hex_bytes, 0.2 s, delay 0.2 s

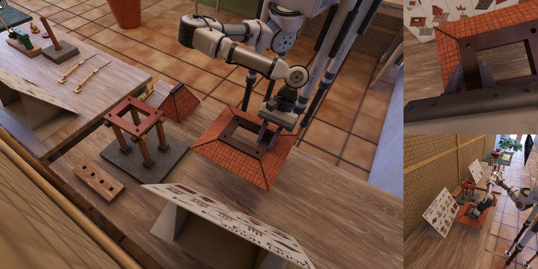R 211 604 448, -30 84 -46, -83 0 55, 31. Base. Camera 776, 0 78 62, 100 0 0

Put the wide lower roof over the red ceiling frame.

98C9216A5800800800FFF800800800
